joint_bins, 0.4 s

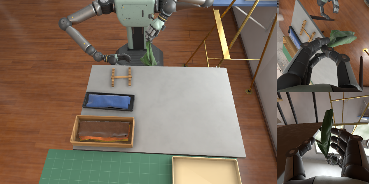R joints 81 63 -110 116 10 26 -20, 497 -41 694, 17 98 -8, -99 17 1, 40, tips 0 -30 145, 23 28 146, 0 28 147, -23 28 147. L joints 132 52 -88 113 -71 31 117, 502 118 935, 33 -50 -80, -51 62 -60, 0, tips 0 5 144, 23 8 143, 0 -9 150, -23 7 143. Torso joints 376. Base. Camera 1513 134 1870, -54 -6 -84, -5 100 -4

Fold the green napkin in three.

129 128 127 128 129 127 128 83 128 128 128 128 128 128 128 128 128 128 128 128 128 128 128 128 128 128 128 0 128 128 128 128 128 128 128 128 128 128 128 128 157 128 128 128
